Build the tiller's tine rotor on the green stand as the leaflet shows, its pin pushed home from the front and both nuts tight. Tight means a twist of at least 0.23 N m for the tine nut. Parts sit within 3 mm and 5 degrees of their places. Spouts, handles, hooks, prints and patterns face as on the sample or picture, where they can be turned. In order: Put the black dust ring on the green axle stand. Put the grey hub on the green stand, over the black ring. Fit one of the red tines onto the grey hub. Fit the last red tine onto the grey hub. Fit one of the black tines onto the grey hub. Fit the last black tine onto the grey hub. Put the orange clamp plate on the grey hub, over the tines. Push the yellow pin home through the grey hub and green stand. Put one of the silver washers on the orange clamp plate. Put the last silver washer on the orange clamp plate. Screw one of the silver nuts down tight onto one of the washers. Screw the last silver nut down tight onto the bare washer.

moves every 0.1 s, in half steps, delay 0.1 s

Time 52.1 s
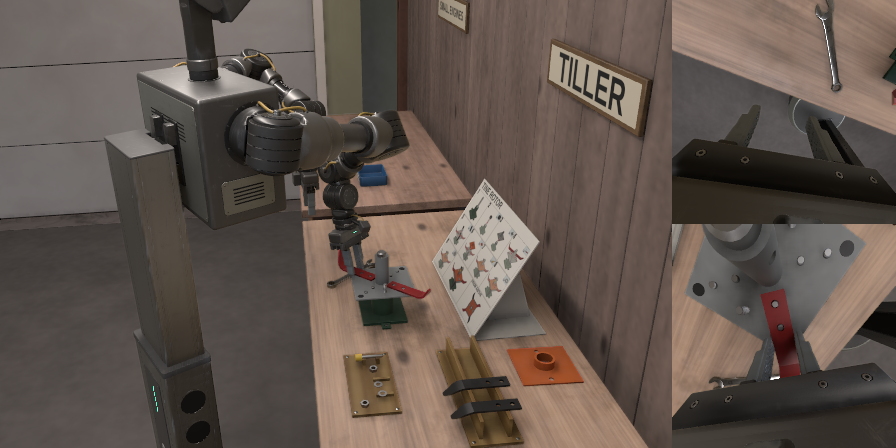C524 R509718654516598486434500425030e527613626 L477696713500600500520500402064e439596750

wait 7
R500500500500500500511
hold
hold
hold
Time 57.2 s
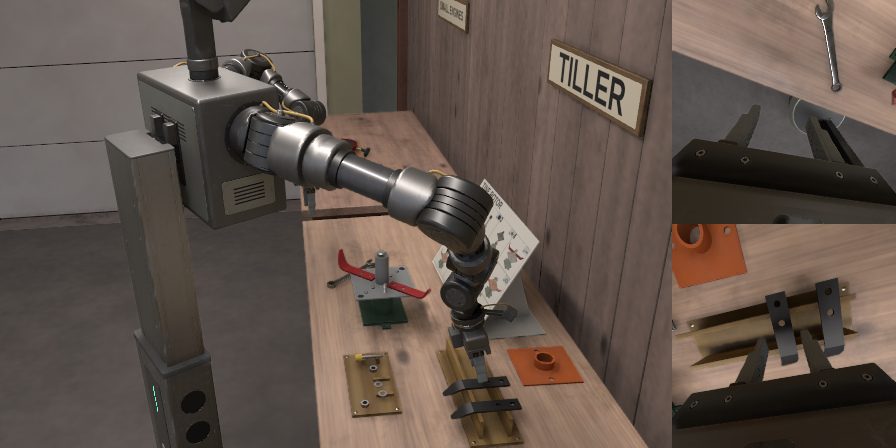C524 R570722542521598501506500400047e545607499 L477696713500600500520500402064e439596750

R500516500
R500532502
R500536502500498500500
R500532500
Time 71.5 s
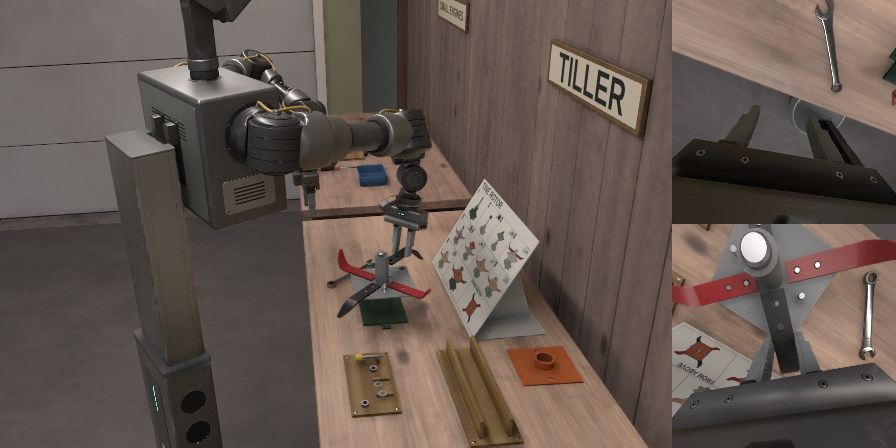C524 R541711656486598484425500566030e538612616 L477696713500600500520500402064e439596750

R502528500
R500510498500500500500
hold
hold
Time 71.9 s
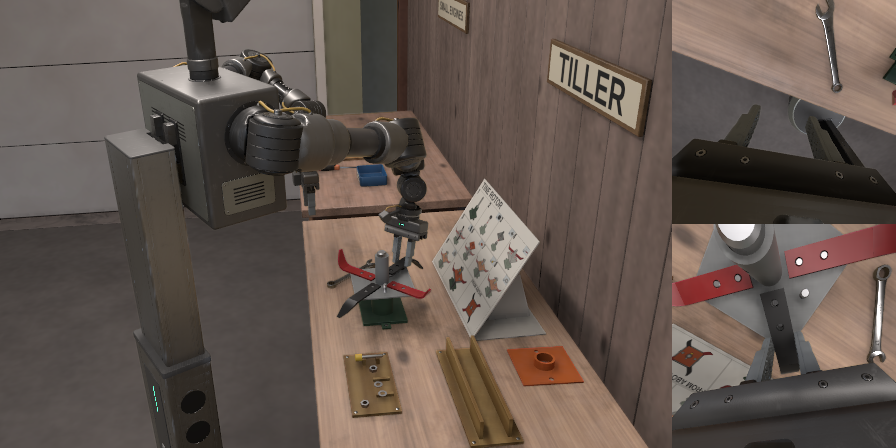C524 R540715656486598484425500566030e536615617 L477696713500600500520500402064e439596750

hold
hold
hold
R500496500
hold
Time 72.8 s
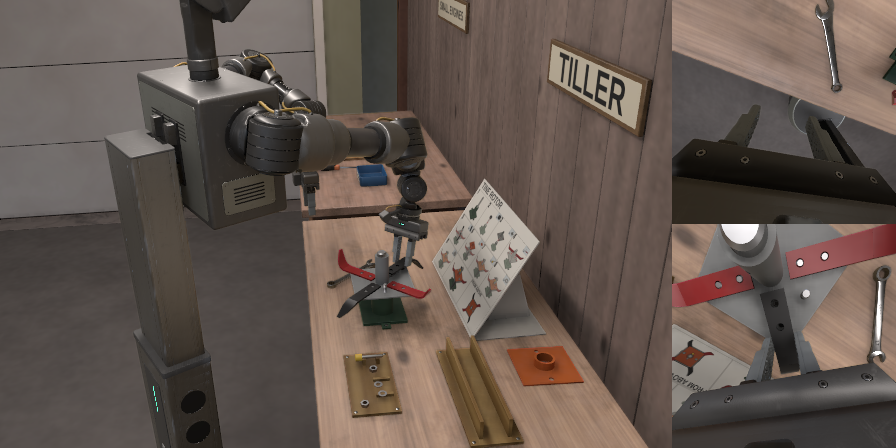C524 R541715656486598484425500566030e536614617 L477696713500600500520500402064e439596750

R498518500
R498516500
hold
hold
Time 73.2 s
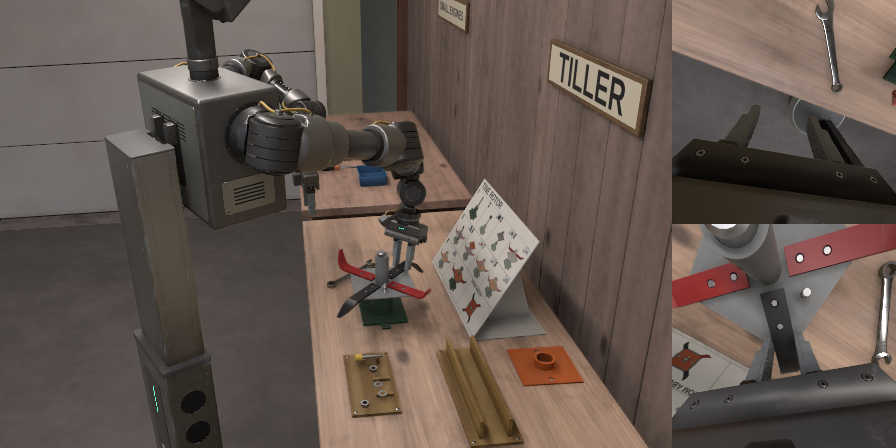C524 R541718656487598484425500566030e534617618 L477696713500600500520500402064e439596750

hold
hold
R500500498500500500511
hold
hold
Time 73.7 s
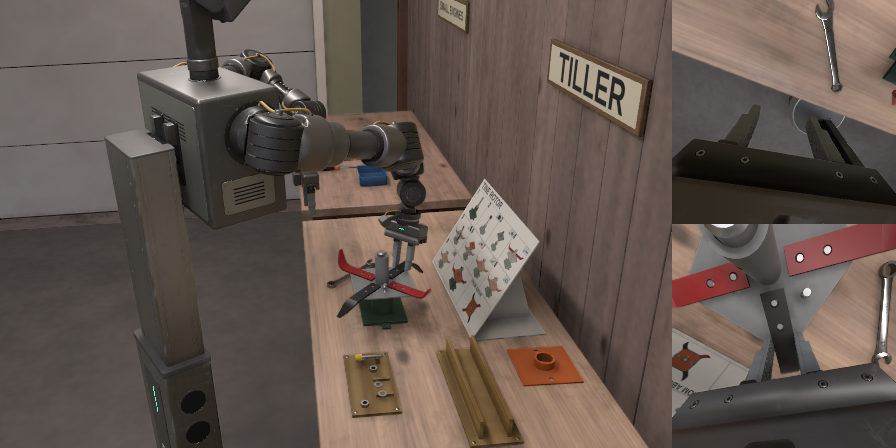C524 R541718656487598484425500566032e535617617 L477696713500600500520500402064e439596750

R500500500
R500490500
R502472498e517472492
R511456483502494500500
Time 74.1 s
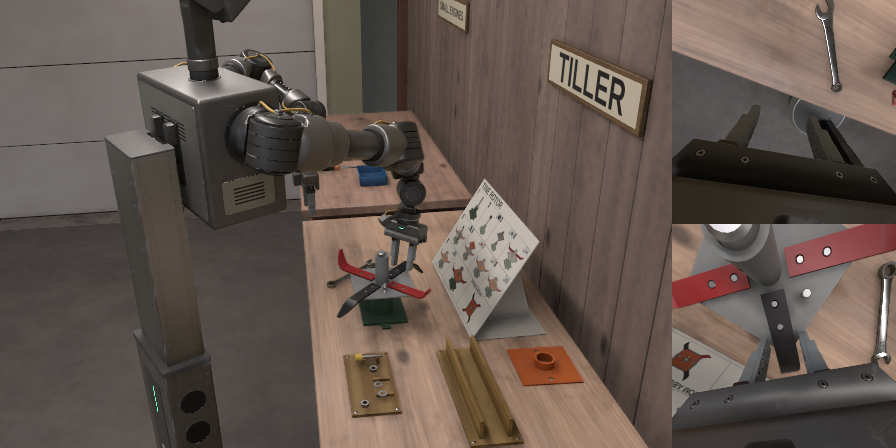C524 R541716656487598485425500566041e536615617 L477696713500600500520500402064e439596750

R526450456504482501500
R540450428508466500528
R556456407512452500500
R561466398514440499500e572442393
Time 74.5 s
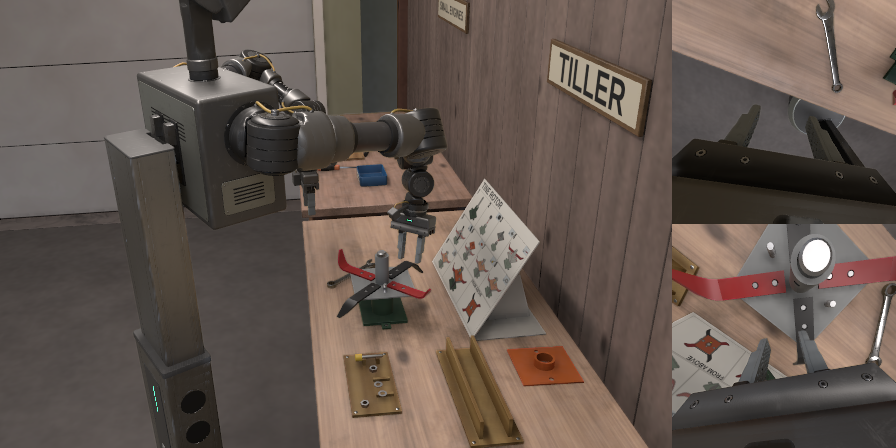C524 R546707646490599486415499553046e546607607 L477696714500600500520500402064e439596750

R564474393514432497500e561444391
R563478399511426496500e544446397
R564480403511422494500e538460394
R569478408511418492500e534476387
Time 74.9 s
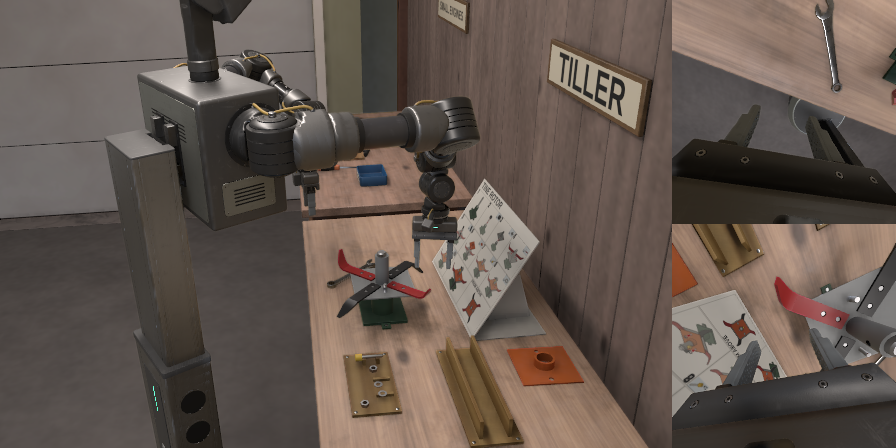C524 R559702625498600493400498507069e559596585 L477696713500600500520500402064e439597750

R571480410509418492500e526498378
R578480413506416489500e518502378 Le500498500
R579482418505414487500e510498388
R582480424503414485500e503494397
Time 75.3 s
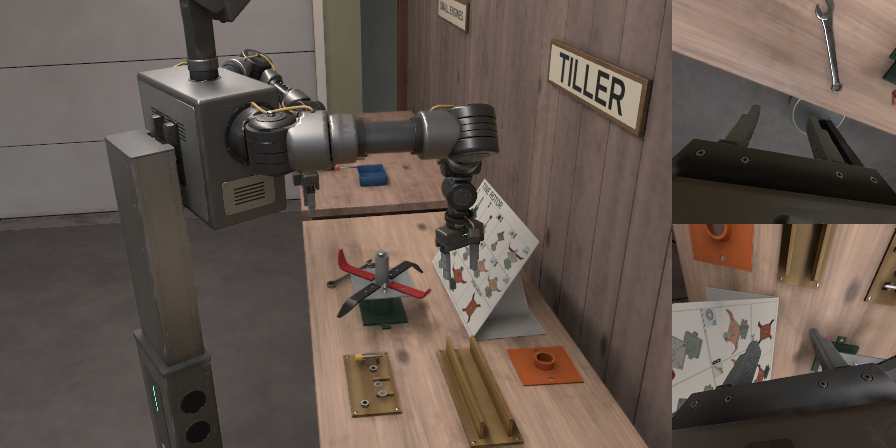C524 R576698605508600501417507444069e564593555 L477696713500600500520500402064e439596750

R585478427501414484500e496492403 Le500498500
R588480431498414482500e493496414 Le500498500
R592482432498416480500e490494422
R597492433496418478500e491504435
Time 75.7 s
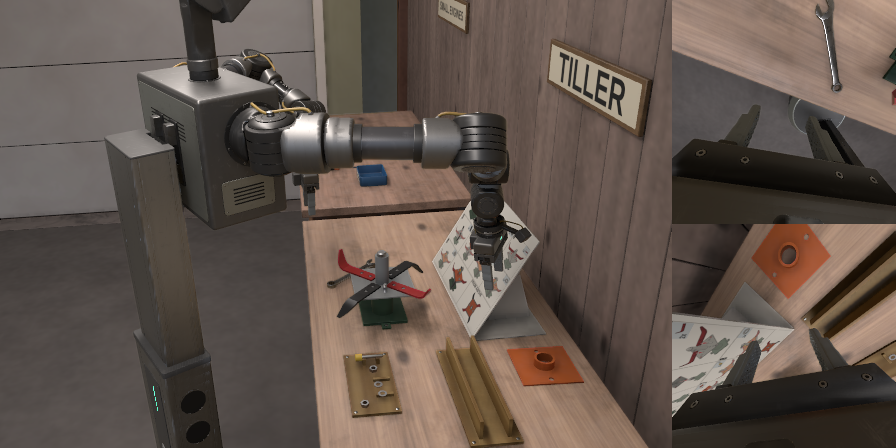C524 R591694592516598507457513411069e563592541 L477696713500600500520500402064e439596750

R599506433493420477500e489516445 Le500498500
R591532438491424477500e490536461
R581562447491428477500
R563592460491432477500e496572499
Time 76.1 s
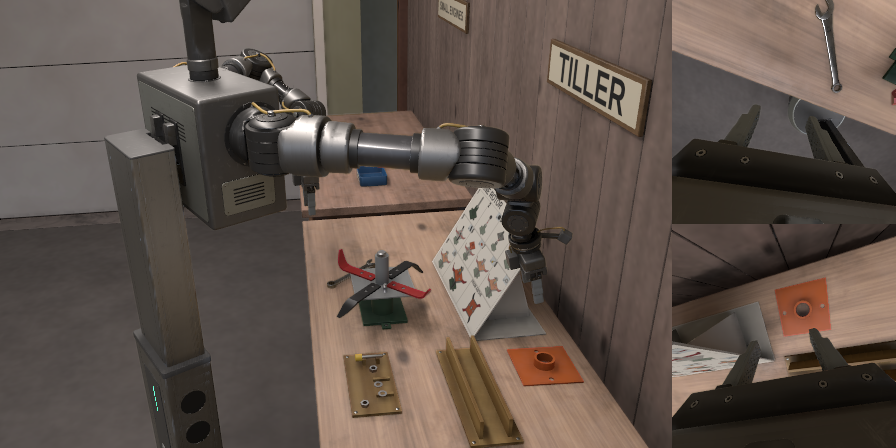C524 R610697579525596514512511401069e560594530 L477696713500600500520500402064e439596750

R544612475491438477500e495582513
R522618487492454481500
R507610496496470489500
R498588502499486494500
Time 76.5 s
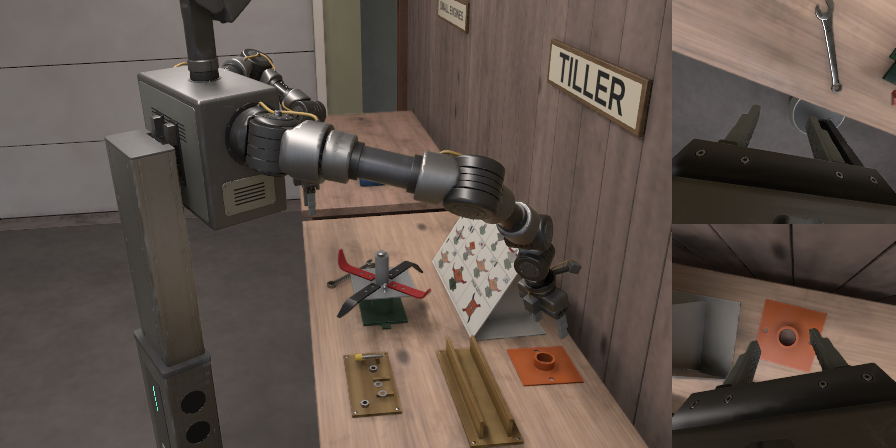C524 R618719573531593519549501413069e559609532 L477696713500600500520500402064e439596750

R497568505499494496500
R495544505
R496520503
hold
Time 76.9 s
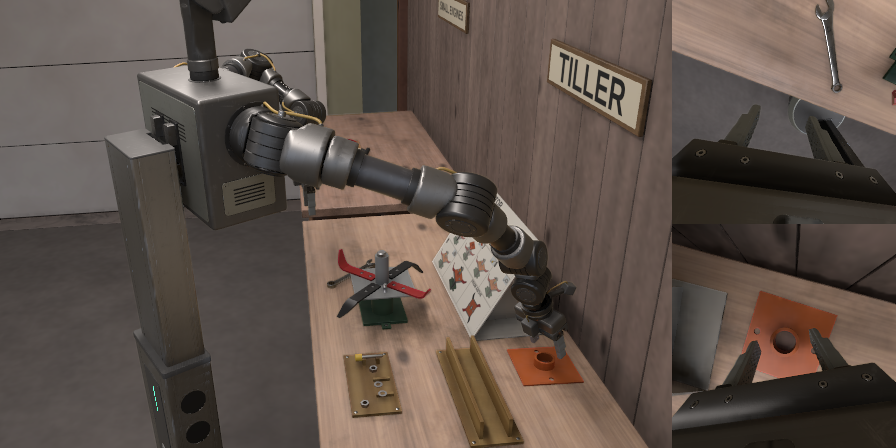C524 R618731573532593519553500415069e558621538 L477696713500600500520500402064e439596750

hold
hold
R498510500
R496524501500502500500
R494536501
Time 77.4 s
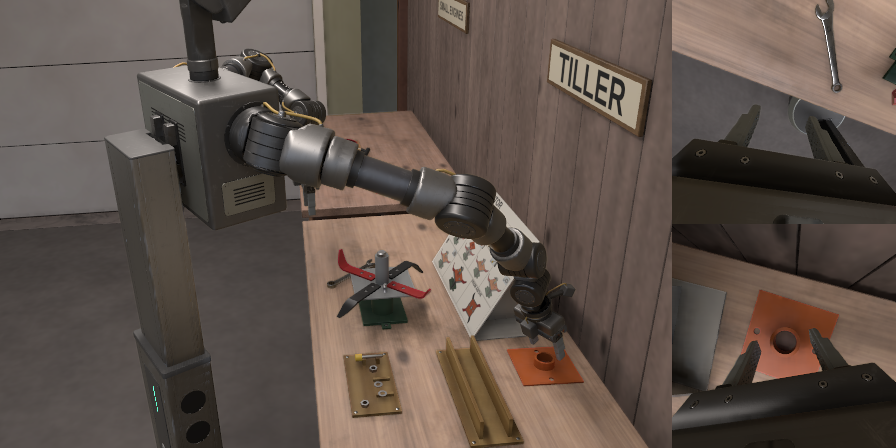C524 R618732574532593519553500415069e558622538 L477696713500600500520500402064e439596750

R496538501
R498534500
R500524500
R500512500
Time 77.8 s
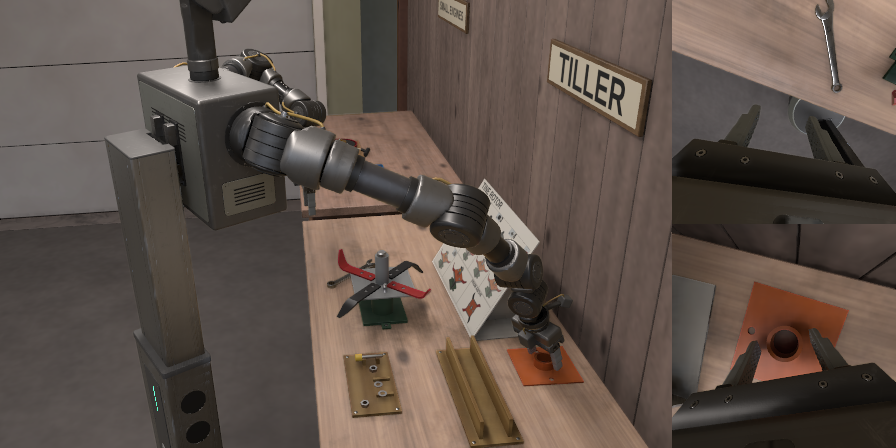C524 R617740574532593519552500415069e556628542 L477696713500600500520500402064e439596750

hold
hold
R500500500500500500470
R500500500
hold
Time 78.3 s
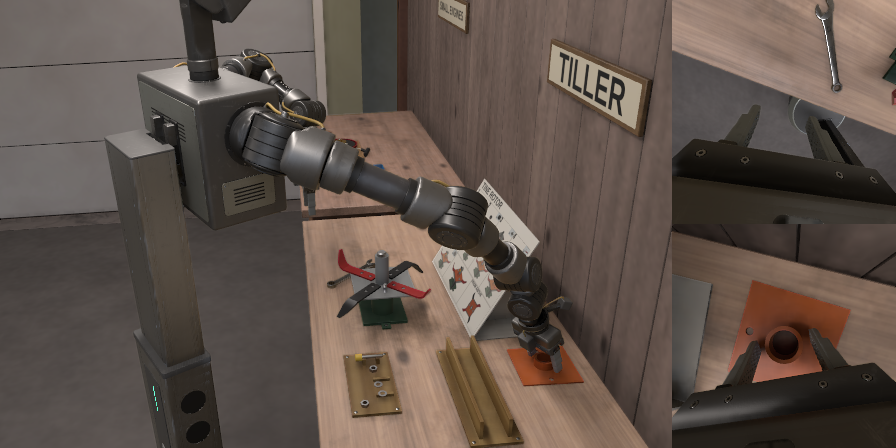C524 R617741574532593519552500415062e555630543 L477696713500600500520500402064e439596750

hold
hold
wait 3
R498480500
R498456500
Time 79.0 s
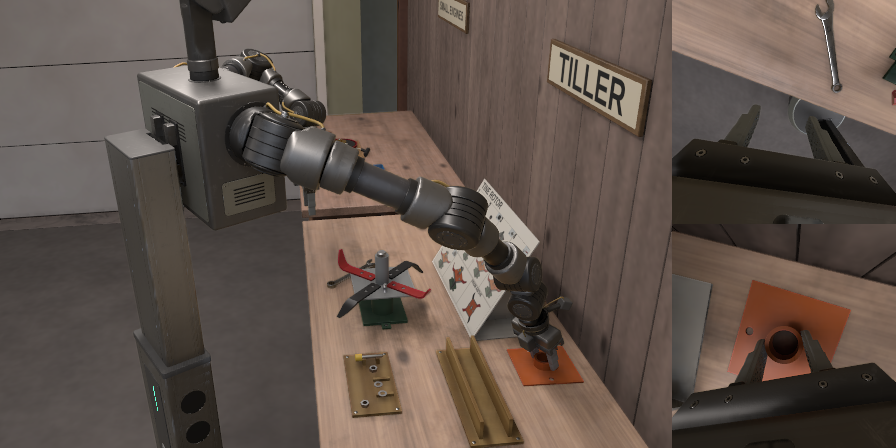C524 R617741574532593519552500415047e555629542 L477696713500600500520500402064e439596750

R496422501
R484398501
R462380506
R441376510e503404424
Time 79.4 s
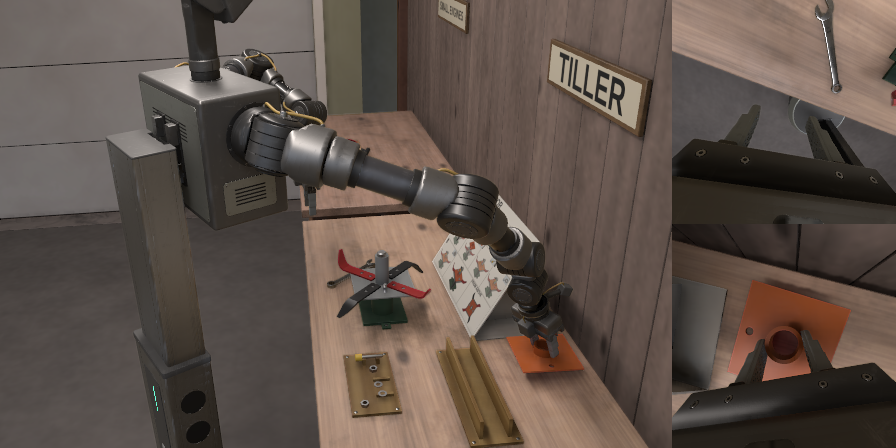C524 R615726574532593519552499414047e558614531 L477696713499600500520500402064e439596750

R415388515e493420428
R398406519e489434439
R384428520502498502500
R376442523
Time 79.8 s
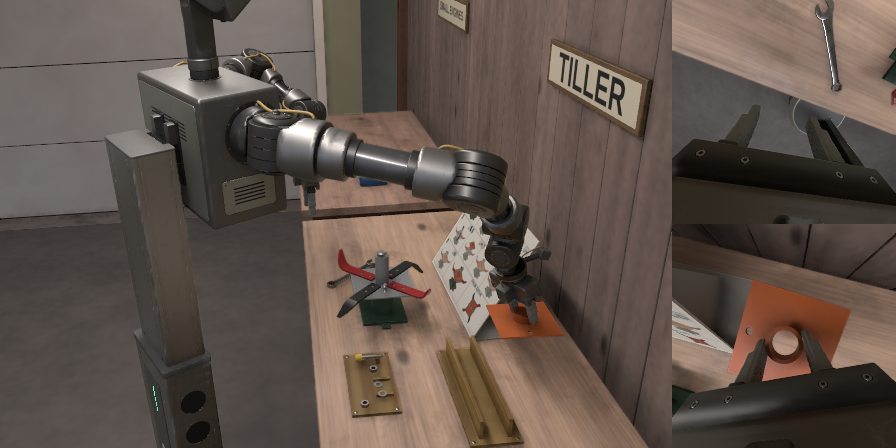C524 R600707576532593519552499414047e557602521 L477696713500600500520500402064e439596750

R371452528500498500500
R369458537500498500500
R373462548
R380460563500498500500e529484580 Le500500502
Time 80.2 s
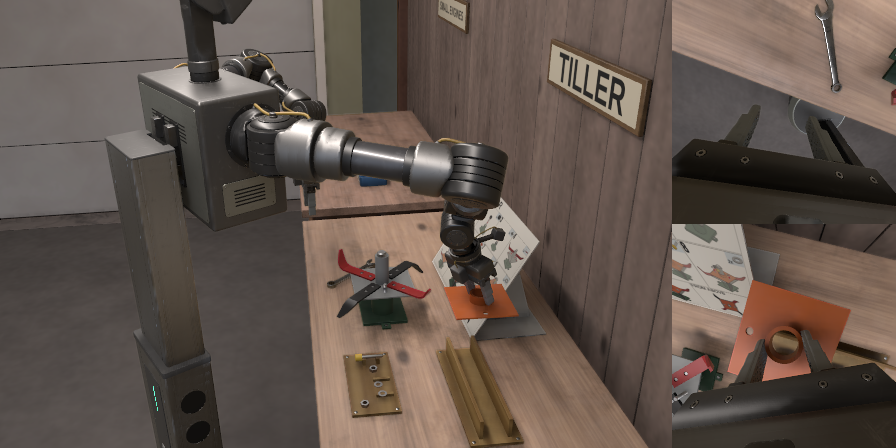C524 R575698582532593519553499415047e556598517 L477696713500600500520500402064e439596750

R387458578500496500500e537476623
R396458589e535470662
R406462597e521466692
R416460607500498500500e501458706
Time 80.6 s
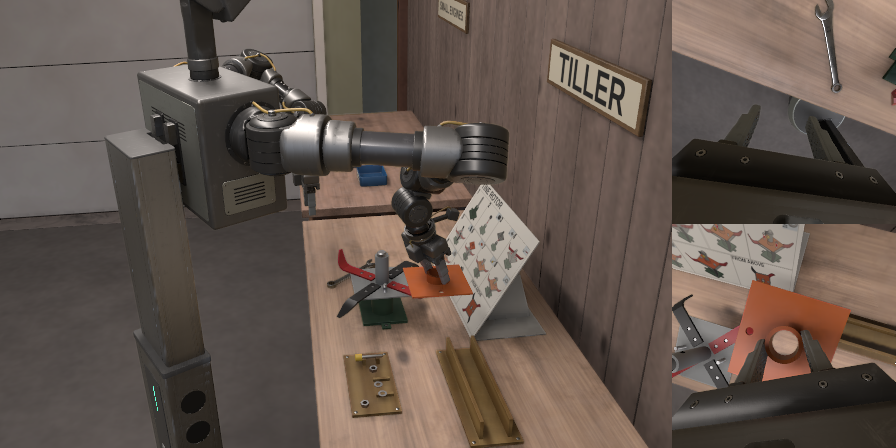C524 R553690596531593520554500416047e563594539 L477696713500600500520500402064e439596750

R424462616e480460702
R428468619e461466688
R432478618502498500500e450478663
R433494614e443494642
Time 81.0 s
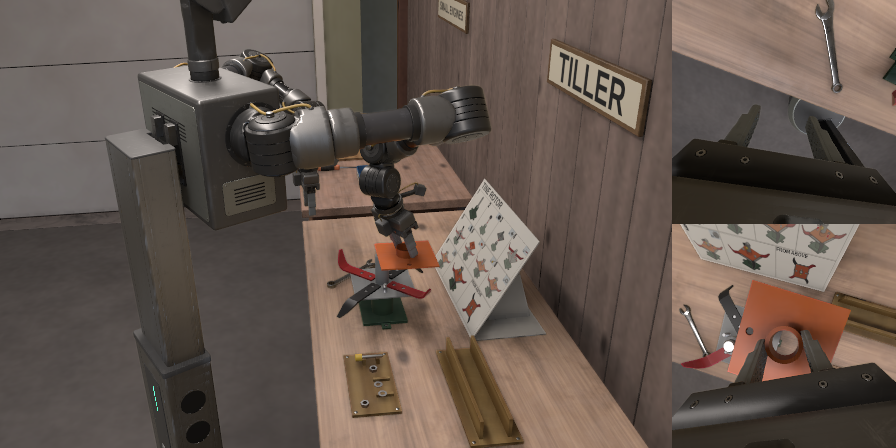C524 R536683622531593519554499416047e558586587 L477696713500600500520500402064e439596750

R447522590502498500500e452518604
R462548565
R482554530
R493544507
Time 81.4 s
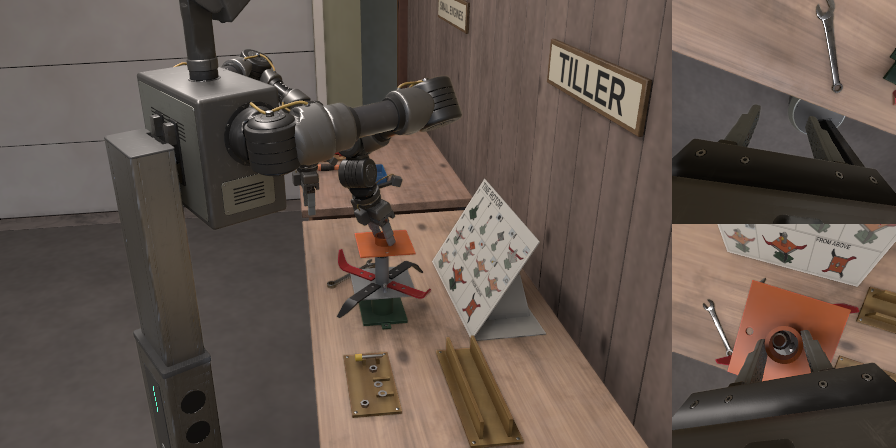C524 R527688639531593520555500417047e551590601 L477696714500600500520500402064e439596750

R501522496
hold
hold
hold
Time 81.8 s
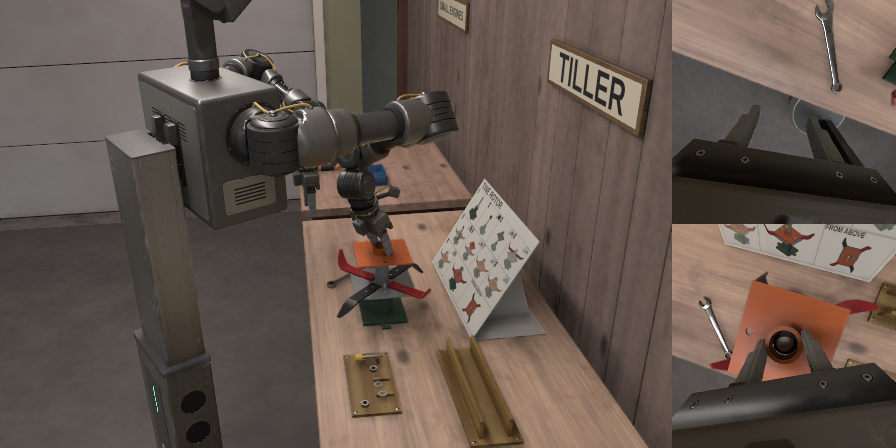C524 R527695640531593521555500417047e550596602 L477696713500600500520500402064e439596750

R498496500
hold
hold
R500500498
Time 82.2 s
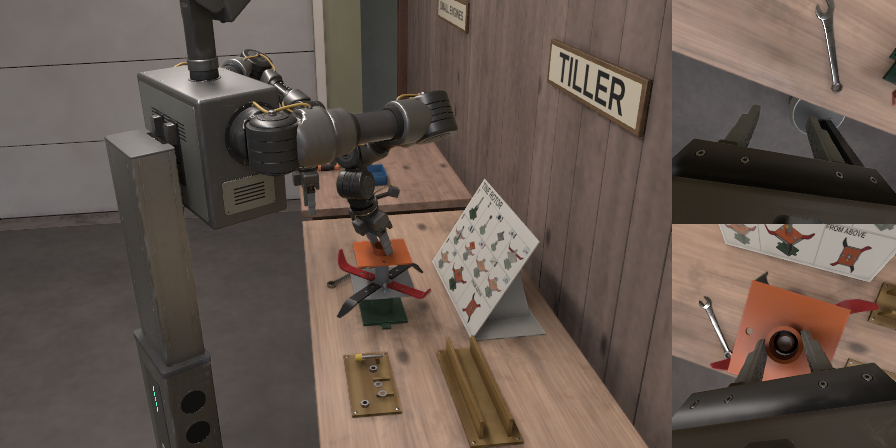C524 R526695640531593521555500417047e550596602 L477696713500600500520500402064e439596750

R498504498500500498500
R498506498
R498506500
hold
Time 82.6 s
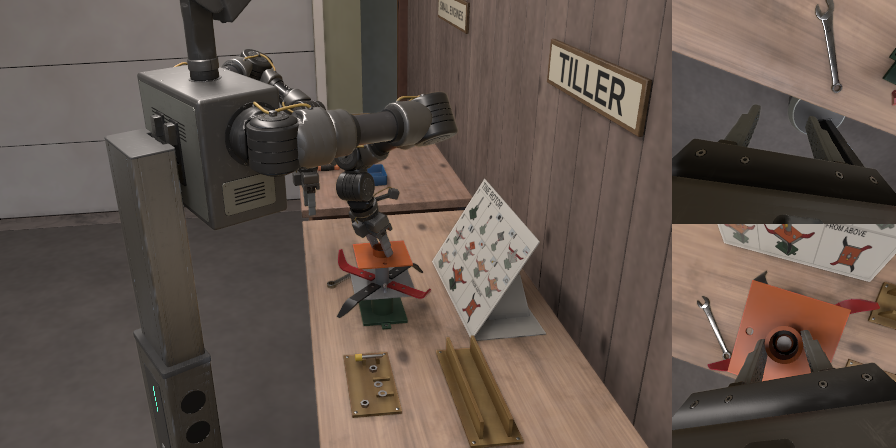C524 R526696640532593520555500417047e550598603 L477696713500600500520500402064e439596750

hold
R500496498
hold
hold
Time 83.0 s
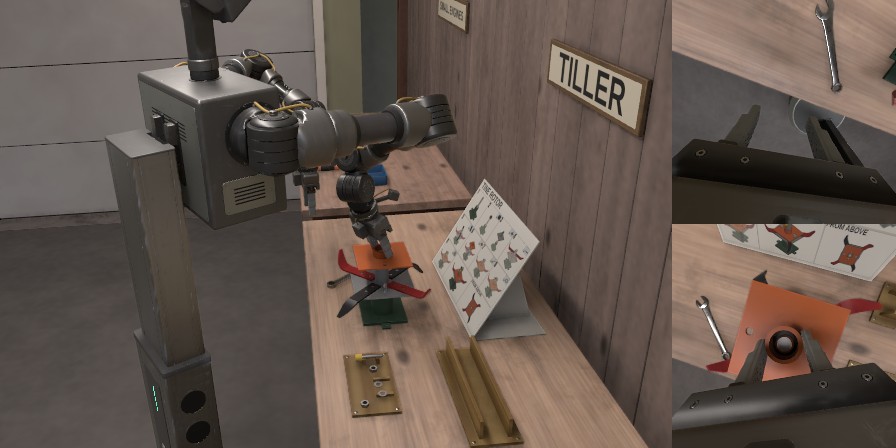C524 R527697640531593520555500417047e550598603 L477696713500600500520500402064e439596750

R498504498
R498514498
R498526498
R500534500
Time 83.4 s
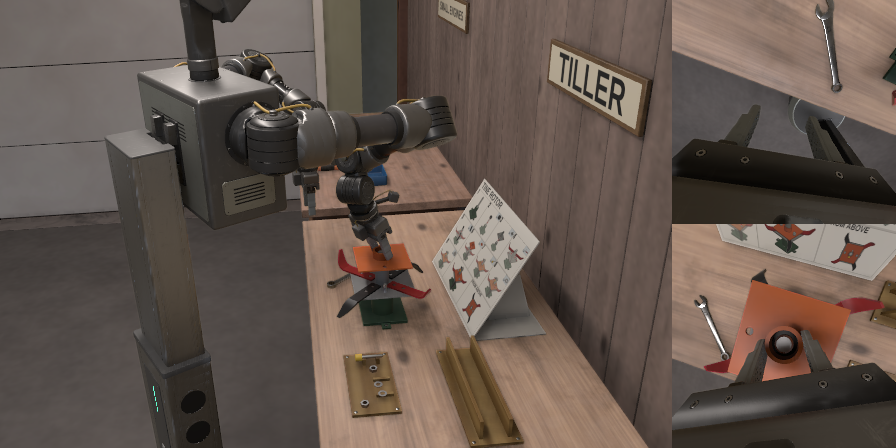C524 R526699640531593520555499417047e550601603 L477696713500600500520500402064e439596750

R500544498
R498548498
R498544498
R500536500
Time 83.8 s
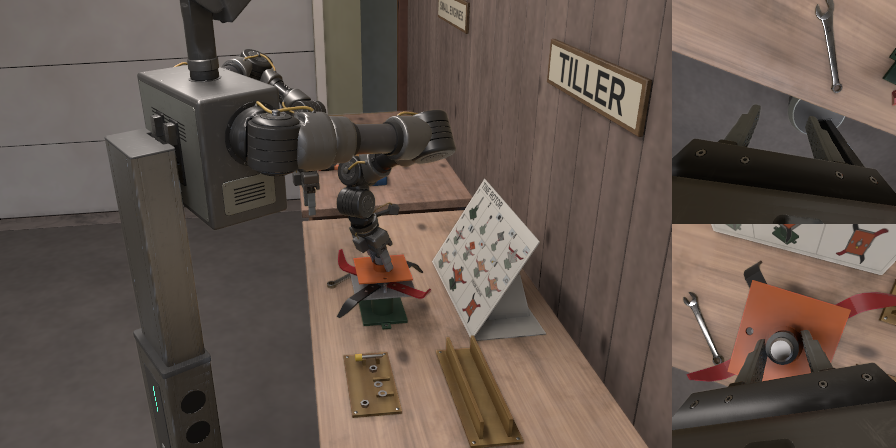C524 R526709640532593520555499417047e549610601 L477696713500600500520500402064e439596750

R500526500e497520496
R498518498e498514498
Re498504500
R498498498
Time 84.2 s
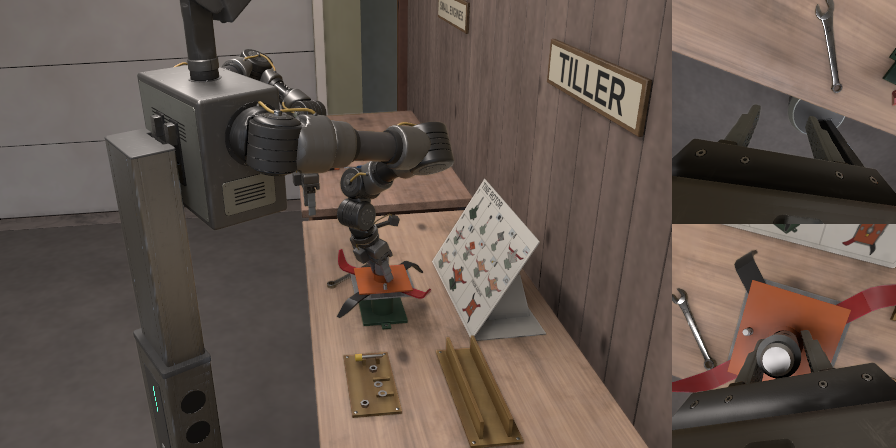C524 R527715640532593520555500417047e549614601 L477696713500600500520500402064e439596750

hold
hold
R500502500500500500513
hold
hold
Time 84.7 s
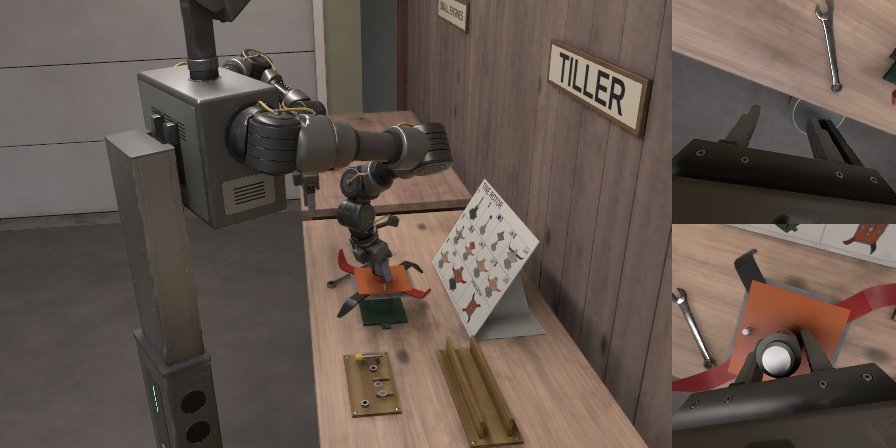C524 R526715640532593520555500417048e549614600 L477696713500600500520500402064e439596750

hold
R500490500
R500474498
R488458492
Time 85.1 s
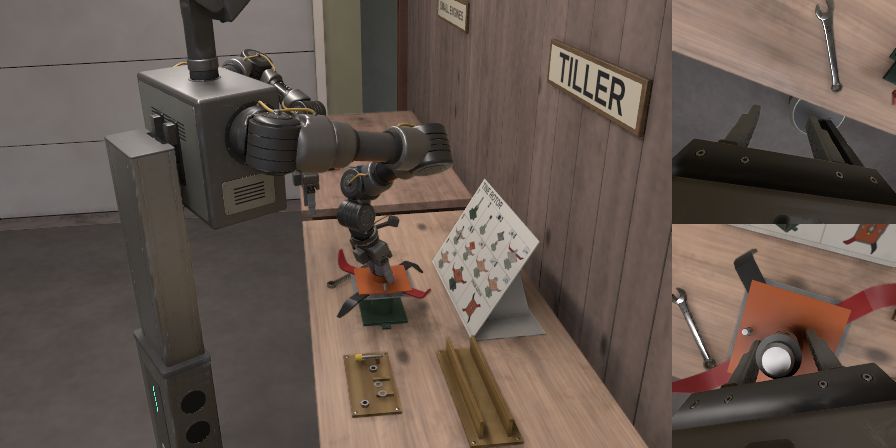C524 R526715640532593520555500417060e549614600 L477696713500600500520500402064e439596750

R472450481500504502500e498462521
R444460467500508508472e482472532
R416484450498514513500e470494545
R399510435497520517500e455508558
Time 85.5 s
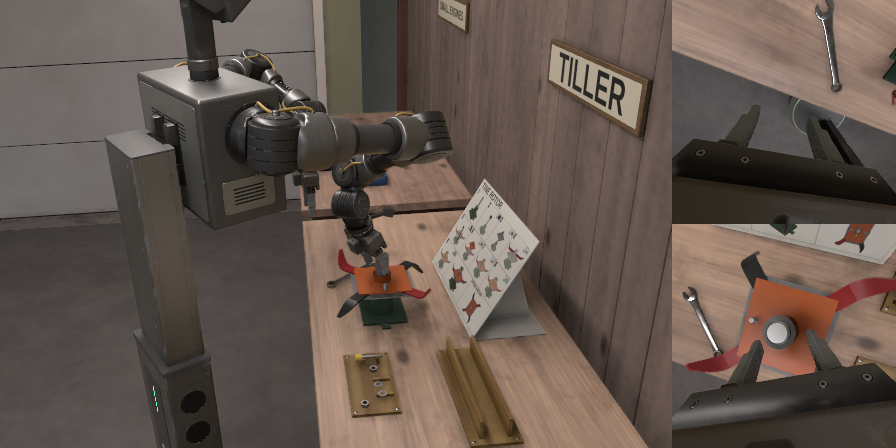C524 R521706636530593520553501415060e548607604 L477696713500600500520500402064e439596750

R397524427496526519500e452524555
R411532412492530522500
R434536395492532522500
R470536384492532522500
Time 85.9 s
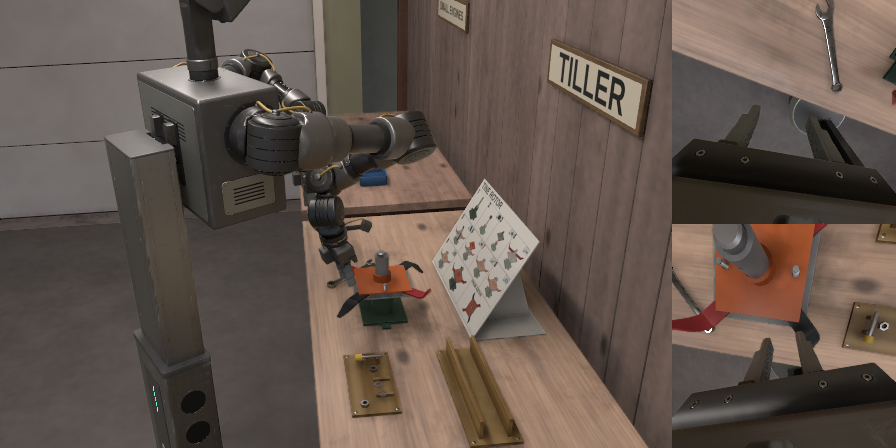C524 R499710620519597512535505407032e540615612 L477696714500600500520500402064e439596750

R504534379492532522500e568554372
R529532382492530520500e584542323
R542536385491526518500e575528297
R543540399493522514500e552526293
